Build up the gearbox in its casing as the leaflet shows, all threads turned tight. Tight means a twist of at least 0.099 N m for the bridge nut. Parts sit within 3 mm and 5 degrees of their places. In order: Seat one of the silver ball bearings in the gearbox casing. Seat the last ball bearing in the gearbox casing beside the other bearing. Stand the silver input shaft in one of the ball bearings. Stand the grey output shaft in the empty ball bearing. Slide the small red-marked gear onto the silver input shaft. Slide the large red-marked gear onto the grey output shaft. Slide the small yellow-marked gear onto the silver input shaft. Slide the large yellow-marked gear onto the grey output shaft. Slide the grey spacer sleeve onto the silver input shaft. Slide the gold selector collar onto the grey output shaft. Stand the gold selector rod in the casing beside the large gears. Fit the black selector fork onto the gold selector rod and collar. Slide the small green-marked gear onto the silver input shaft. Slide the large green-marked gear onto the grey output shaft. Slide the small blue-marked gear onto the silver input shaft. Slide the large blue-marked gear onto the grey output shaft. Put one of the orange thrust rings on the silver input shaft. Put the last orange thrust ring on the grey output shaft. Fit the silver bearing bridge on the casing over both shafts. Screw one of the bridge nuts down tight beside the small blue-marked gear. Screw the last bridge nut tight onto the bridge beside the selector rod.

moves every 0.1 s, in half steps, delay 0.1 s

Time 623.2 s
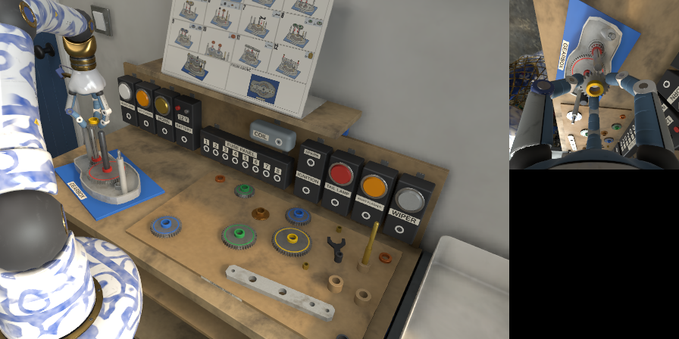C533 R399624497500600499583500556037t500474646i524514646m477513646e402541418

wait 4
R500498500
hold
hold
R491502507
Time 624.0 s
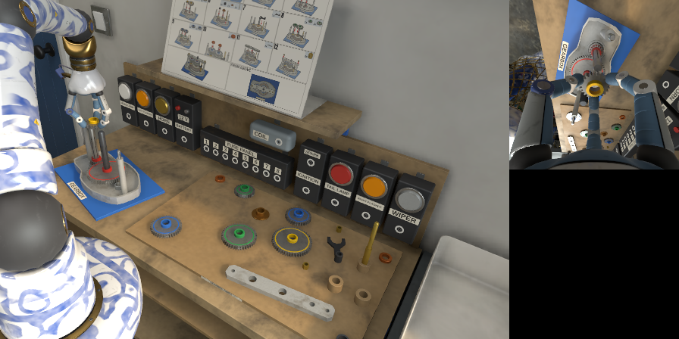C533 R399624497500600500583500556037t500474646i524514646m477513646e402541418

R481504514
R478506517
R482508512
R491510507
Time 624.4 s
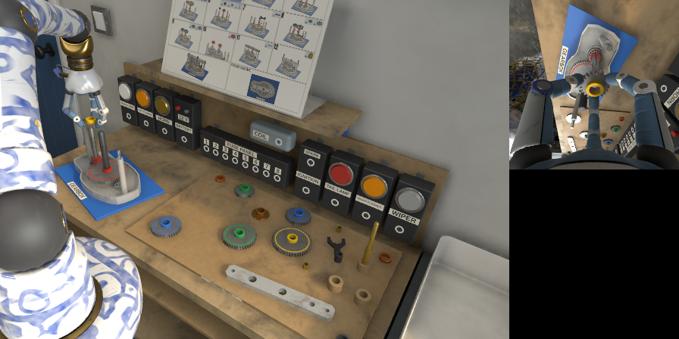C533 R395625500500600500583500556037t500474646i524514646m477513646e400545420

R497510503503500499500
R500508500
R500508500
R500512500
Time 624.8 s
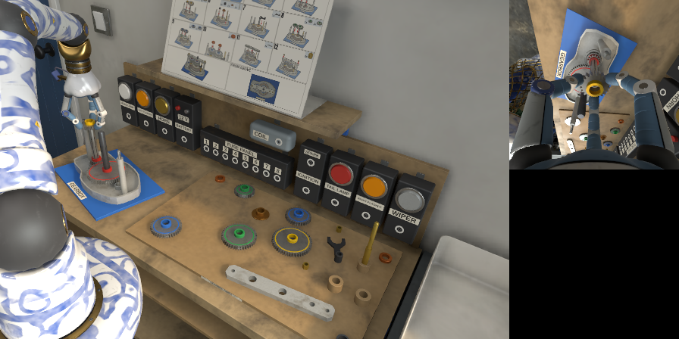C533 R394627500501600501583499556037t500474646i524514646m477513646e400546421

R500516500
R501524498e492508503
R500534500e491514507
R500550500e492518510
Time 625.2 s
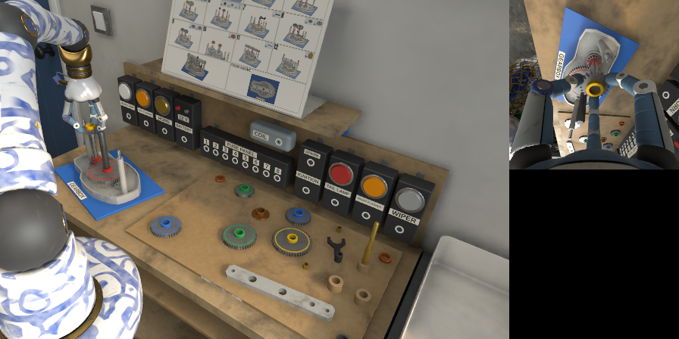C533 R394632500501600501583499556037t500474646i524514646m477513646e398548422

R502564501
R500564500
R501558498
R501542498
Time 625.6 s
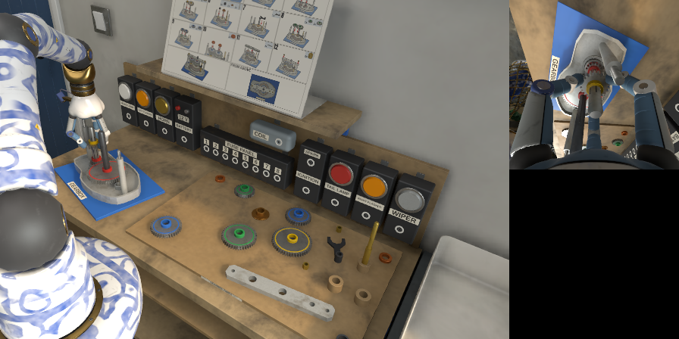C533 R394645500501600501583499556037t500474646i524514646m477513646e397553425

R501528498
R500516500
R500508500
R500504500
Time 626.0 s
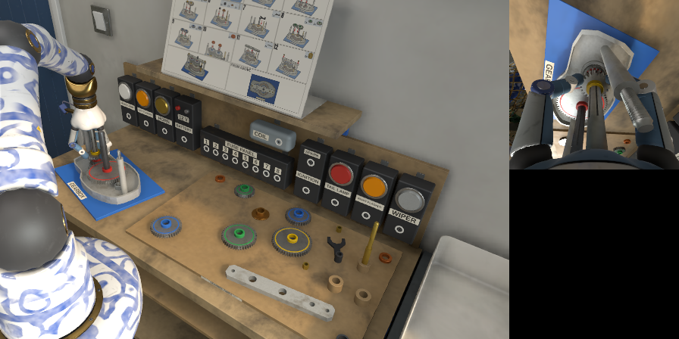C533 R395651500501600501583499556037t500474646i524514646m477513646e397555426

hold
hold
Rt499506498i491495497m510494496
R500496500t500502499i497498499m503498499
Rt500499500i501500500m499500500
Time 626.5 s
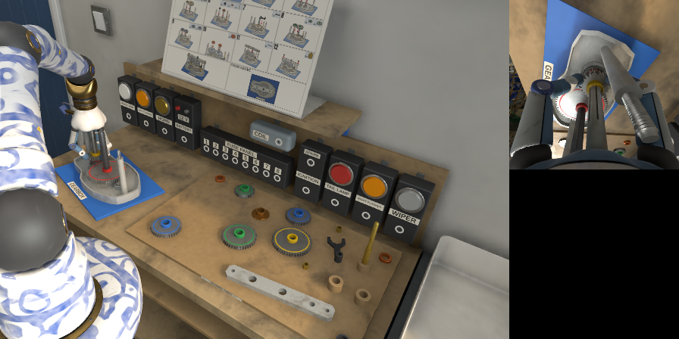C533 R395652500501600501583499556037t500474646i524514646m477513646e397555426

R500492500t500499500i501501500m499501500
R501474498t500499500i501501500m499501500
R501458498t500498500i502501500m498501500
R500470500t500496500i502501500m497502500
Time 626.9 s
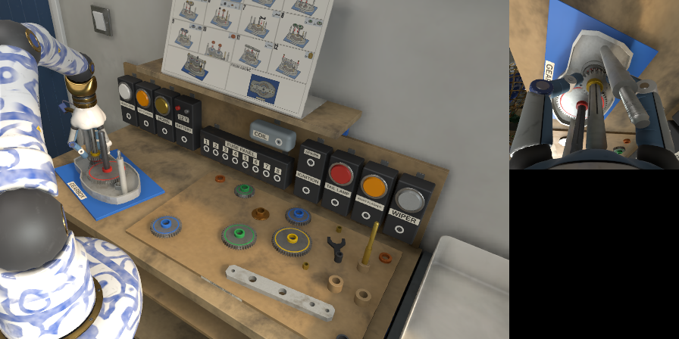C533 R394649500501600501583499556040t500472646i525515646m476514647e397554425

R500490500m497502500
hold
Rt500499500
R500496500t500497500i502501500m498502500
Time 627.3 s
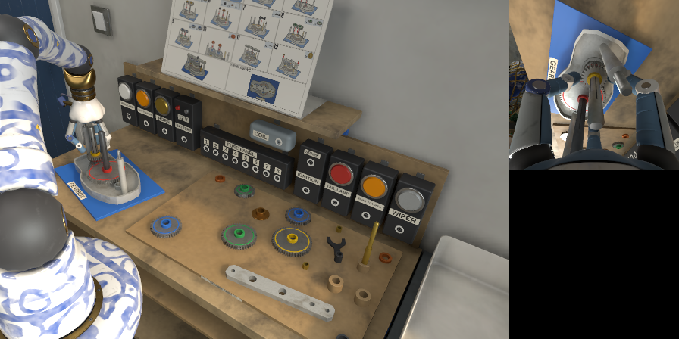C533 R395645500501600501583499556047t500468646i527516647m472516647e398552424

R500482500t500492500i507504500m493504500
R502462501t500487500i512507500m489507500
R503438499t500484500i515509500m486508500
R506422496t500483500i516509500m485509500
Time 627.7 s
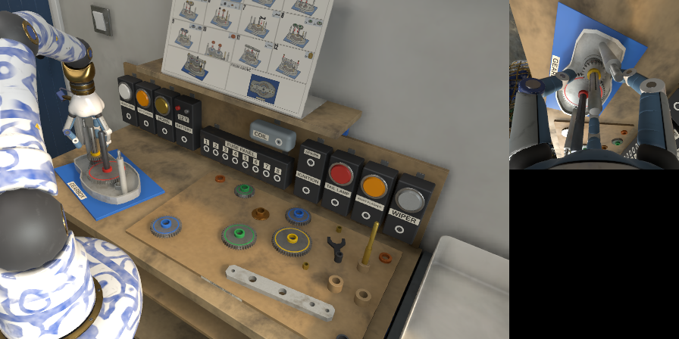C533 R395640500501600501583499556067t500458647i536521647m464521647e398550423

R525416482t500486500i513508500m487508500
R549424468498498499500t500491500
R570448455
R584472446497498501500
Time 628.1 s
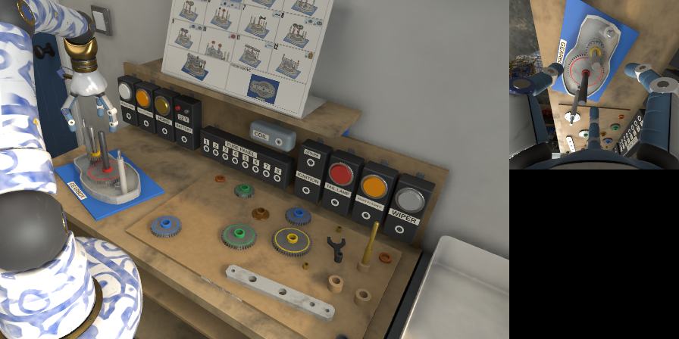C533 R402623496501600501582499557100t500442647i550529647m450529647e402541417

R591488440e532450459
R591496440498498499500
R591502440
R593502440
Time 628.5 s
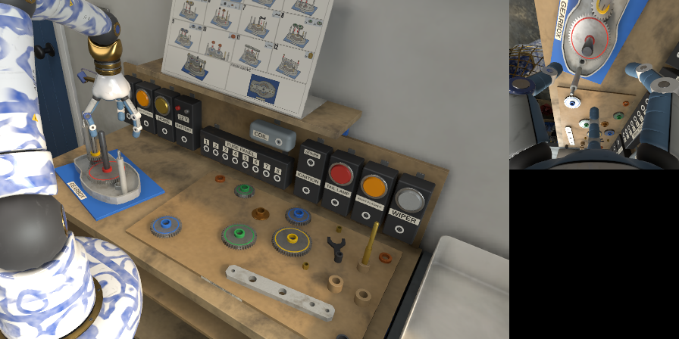C533 R423621481500600501581499558102t500441647i551530647m449530647e411527406

R593502440498498499500
R594502439
R591502440
R590502442498498499500
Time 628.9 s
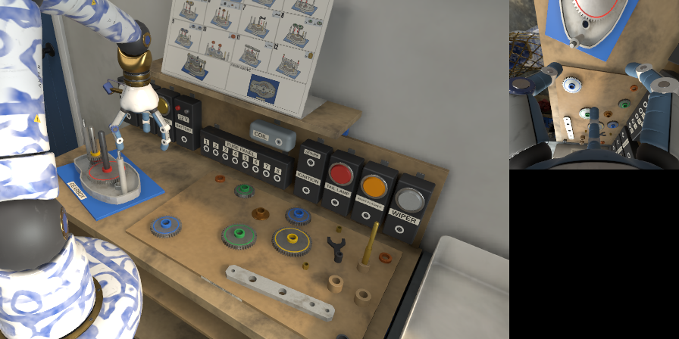C533 R443622468500600501581500559102t500441647i551530647m449530647e419521399

R590502442
R590500442
R591500440
R589502441498498499500e525494486
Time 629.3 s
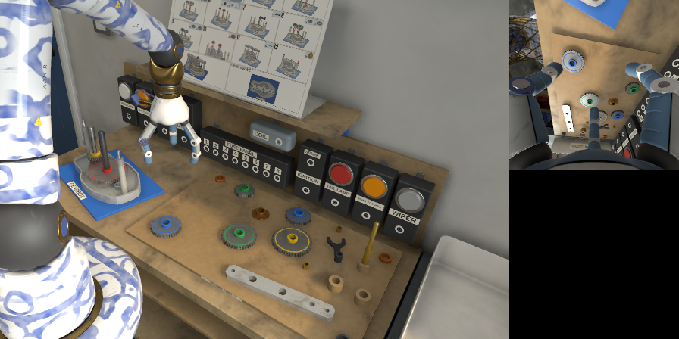C533 R463622455500600501580500560102t500441647i551530647m449530647e427518394

R588502443e523496490
R590502442499498497500e529498492
R593502440e531500493
R591502440500498500500e534502496
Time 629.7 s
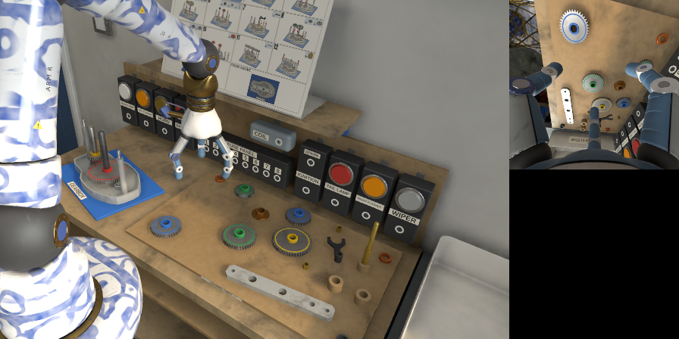C533 R480622444500600500579500561102t500441647i551530647m449530647e432518392

R591502440
R590502442
R590502442499498497500
R590504442
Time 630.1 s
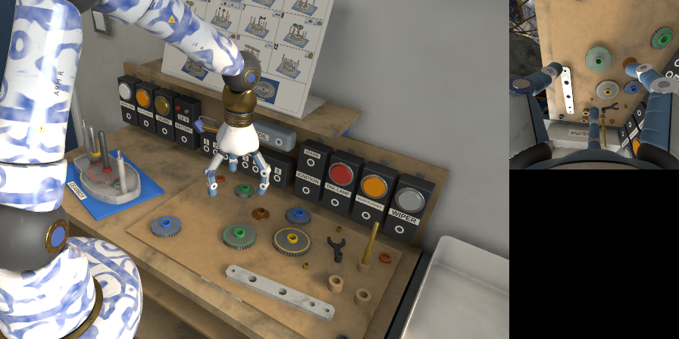C533 R502623429500600501578500562102t500441647i551530647m449530647e442519392

R590514448
R590528459498498499500
R580552478
R565574500
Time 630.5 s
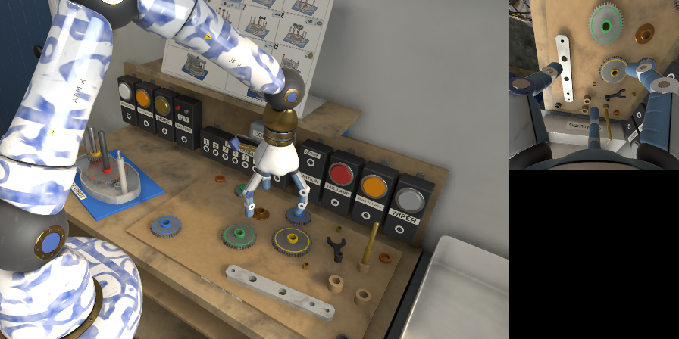C533 R519628420499600500577501563102t500441647i551530647m449530647e451523395

R545588522501498498500
R533594535e545562548
R523580535
R514564529
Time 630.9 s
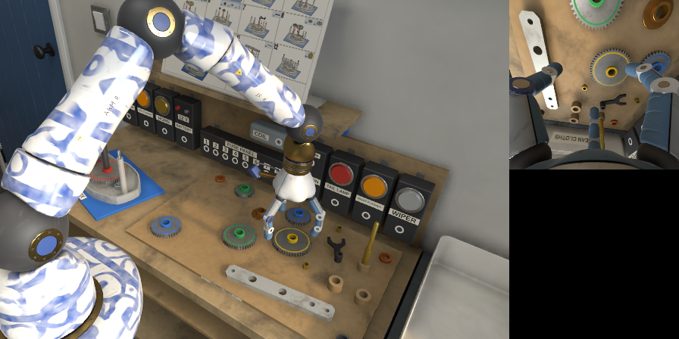C533 R529646425499600499577501564102t500441647i551530647m449530647e464536405

R508542518
R504524510
R501510507
hold
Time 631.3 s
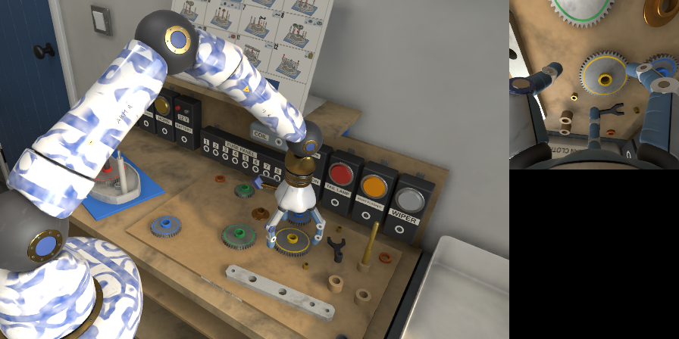C533 R531655428500600500577500564102t500441647i551530647m449530647e468543409

hold
R500500500
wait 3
R503510503
R507520509
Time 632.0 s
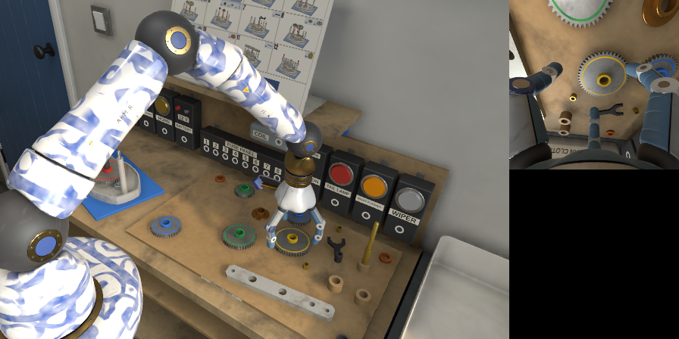C533 R531655428500600500577500564102t500441647i551530647m449530647e468543409

R510528513
R510532513
R506528511
R505520509
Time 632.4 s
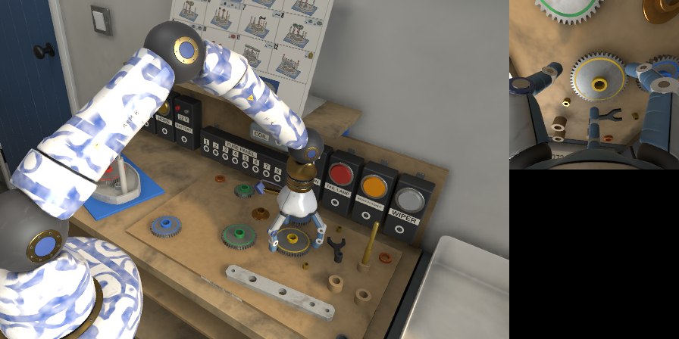C533 R533660431500600500577500564102t500441647i551530647m449530647e471548411

R504512506
R503508503
hold
hold
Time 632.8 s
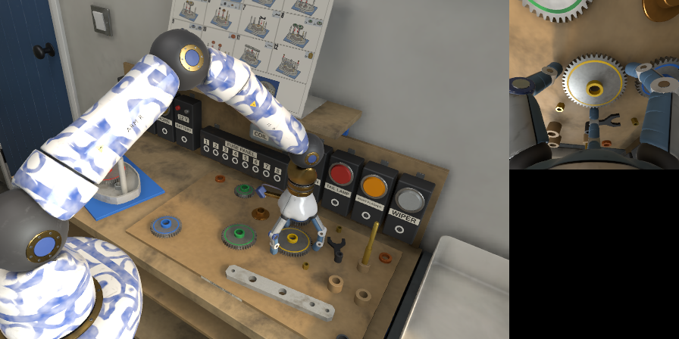C533 R534663432500600500577500564101t500441647i551529647m449529647e473550412

R500504500t500506500i498499500m502499500
Rt500508500i496498500m504498500
Rt500506500
Rt500502500i495498500
Rt500497500i495498500m505498500
Ri495498500
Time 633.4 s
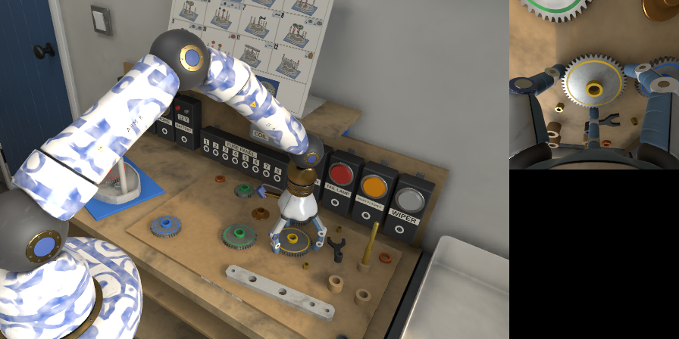C533 R534663432500600500577500564095t500444647i547527646m452527646e473550412

Rt500497500i495497500m505498500
Rm505498500
Ri499500500m505497500
hold
Rt500501500m501500500
Rt500509500i489494500m510494500
Rt500517499i479488498m520488498
Rt500521497i472484494m527484494
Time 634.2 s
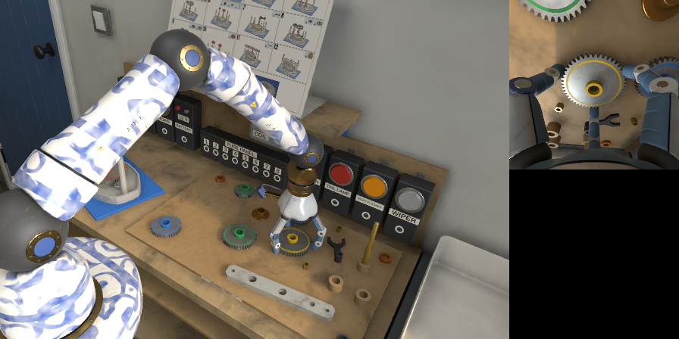C533 R534663432500600500577500564089t500447647i545526646m455526646e473550412

R498502499
R494494498m526485494
R489482496
R474464500
R455452510
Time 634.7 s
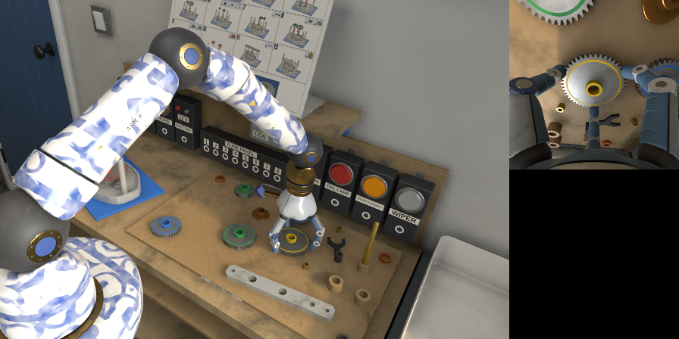C533 R533662432500600500577500564087t500448646i545526646m456525646e472549412

R433448522
R419450534
R409454543e427462505
R409460545e429468506
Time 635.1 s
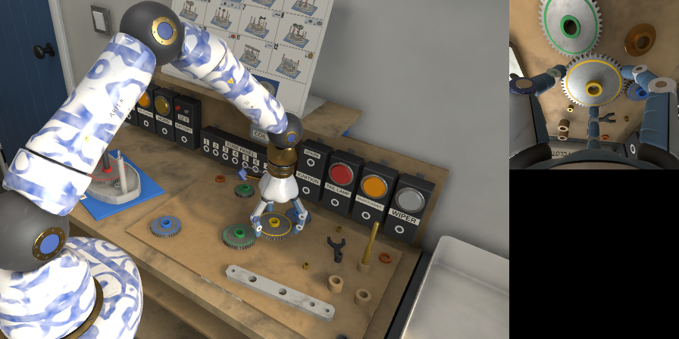C533 R519653437501600500577499564087t500447646i545526646m456525646e460539411

R408462547
R409462545
R409462545
R409462545m526486495
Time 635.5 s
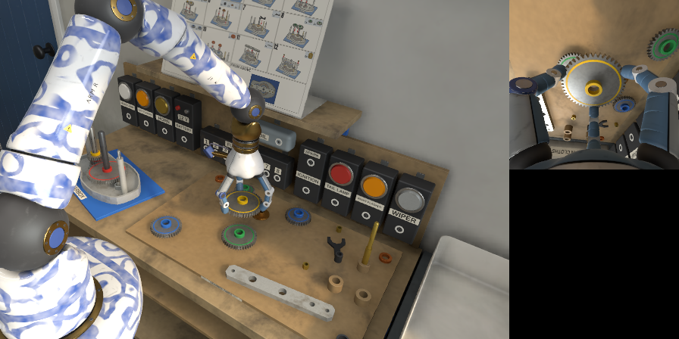C533 R500645446501600500577499564087t500447646i545526646m456525646e445532411

R409464543
R411464544
R410462546
R409462545
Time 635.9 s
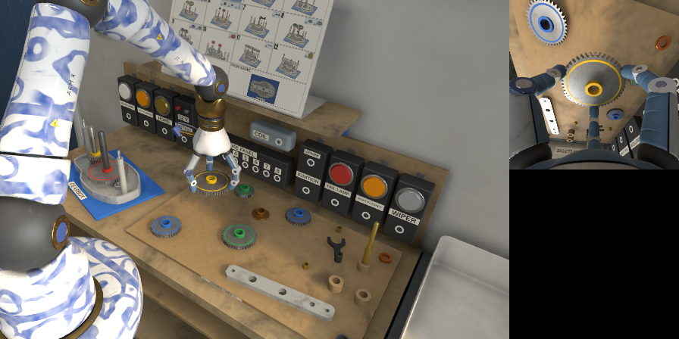C533 R480637456501600500577499564087t500447646i545526646m456525647e433528409

R410464546e453494494
R410464546e454498497
R409464545
R409462543
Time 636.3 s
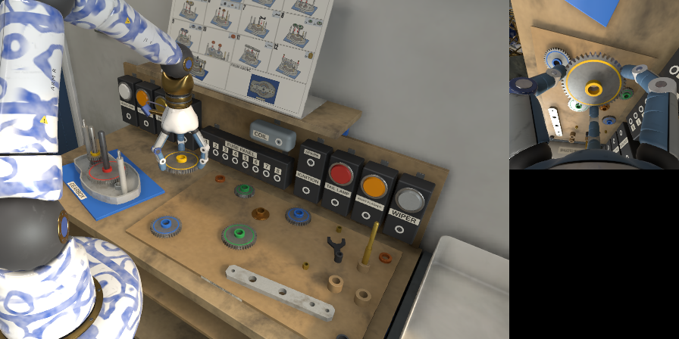C533 R458629468501600500577500564087t500447646i545526646m456525647e421526407

R409462543
R411464544
R409468545
R409472543
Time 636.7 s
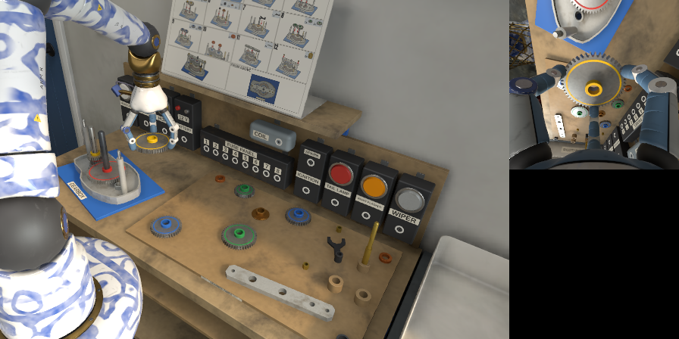C533 R441623476501600500577500564087t500447646i545526646m456525647e415527406

R420482532
R436492524
R458496513m526487494
R476500506
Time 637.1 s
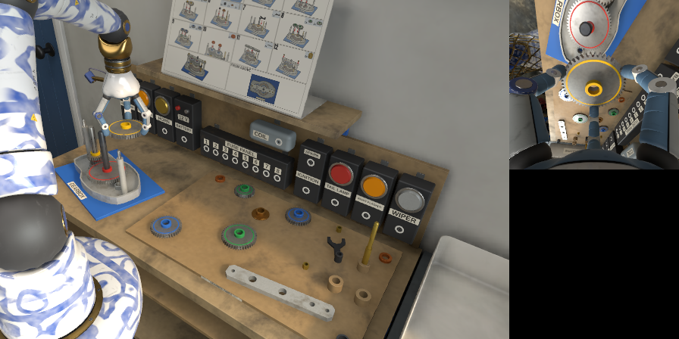C533 R424619484501600500577500564087t500447646i545526646m456525647e409530409

R488500502
hold
hold
hold
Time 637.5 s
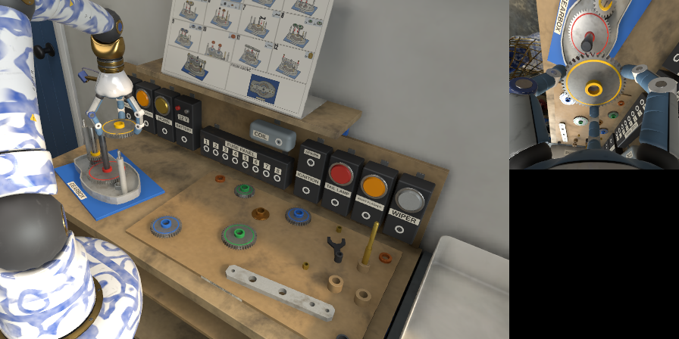C533 R420620485501600500577500564087t500447646i545526646m457525647e408531409

R500496500
hold
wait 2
R489496500
R475496503e485506500
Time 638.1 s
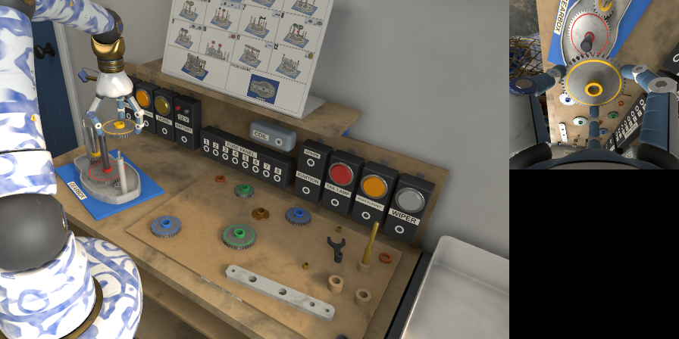C533 R419620485501600500577500564087t500447646i545526646m457525647e407531409

R459498505e478510502
R449500508
R454500507
R463502507
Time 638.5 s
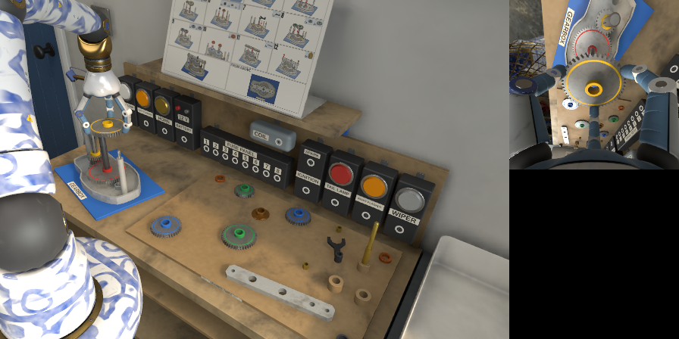C533 R411620487501600500577500564087t500447646i545526646m457525647e404532409

R477504504
R489508500
R498508499
R501506498
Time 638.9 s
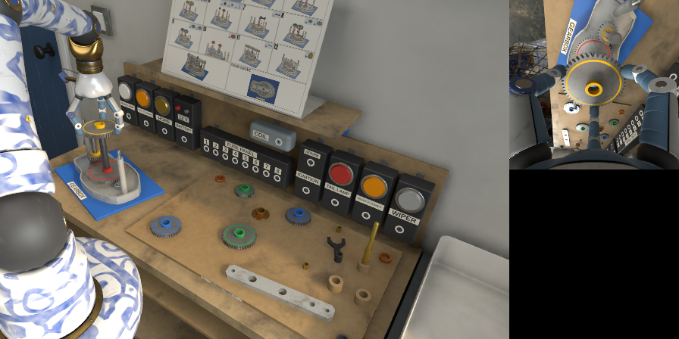C533 R406623488501600500577500564087t500447646i545526646m457525647e401534410

R501506498
R500506500
R500510500
R500516500
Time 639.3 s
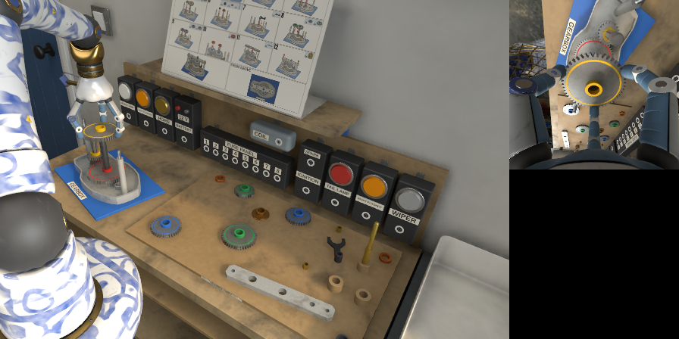C533 R407625488501600500577500564087t500447646i545526646m457525647e401535411

R501528498
R501538498
R501552498
R502562501
